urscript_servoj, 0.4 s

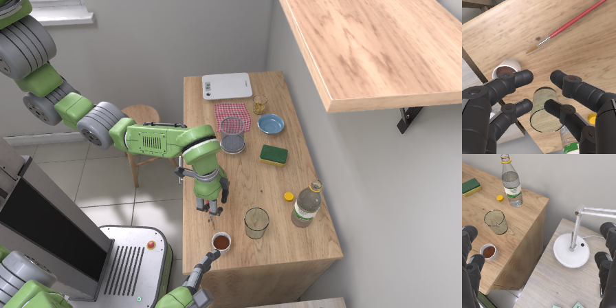R joints 27 -13 84 58 87 -122 86, 587 -256 322, 61 47 -63, 62 -78 2, 126, tips 18 -74 147, 18 74 147, -18 74 147, -18 -74 147. L joints -23 -3 75 40 127 137 44, 527 10 146, 9 -2 -100, 29 96 1, 17, tips 19 19 146, 18 -14 146, -18 -15 146, -18 14 146. Torso joints 763. Camera 591 -349 852, -3 60 -80, 100 5 0
servoj([0.4657, -0.2240, 1.4747, 1.0125, 1.5106, -2.1235, 1.4977]) # right
rq_move(0) # right
set_thumb([0.018, -0.074, 0.147]) # right
set_index([0.018, 0.074, 0.147]) # right
set_middle([-0.018, 0.074, 0.147]) # right
set_ring([-0.018, -0.074, 0.147]) # right
servoj([-0.4093, -0.0481, 1.3126, 0.6980, 2.2195, 2.3833, 0.7765]) # left
rq_move(220) # left
set_thumb([0.019, 0.019, 0.146]) # left
set_index([0.018, -0.014, 0.146]) # left
set_middle([-0.018, -0.015, 0.146]) # left
set_ring([-0.018, 0.014, 0.146]) # left
set_torso([0.763])

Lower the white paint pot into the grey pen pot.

servoj([0.4660, -0.2251, 1.4756, 1.0130, 1.5123, -2.1243, 1.4980]) # right
servoj([-0.5309, 0.1304, 1.0391, 0.6684, 2.3720, 2.2206, 0.8810]) # left
rq_move(218) # left
set_thumb([0.019, 0.017, 0.147]) # left
set_index([0.018, -0.017, 0.147]) # left
set_middle([-0.018, -0.017, 0.146]) # left
set_ring([-0.018, 0.017, 0.147]) # left
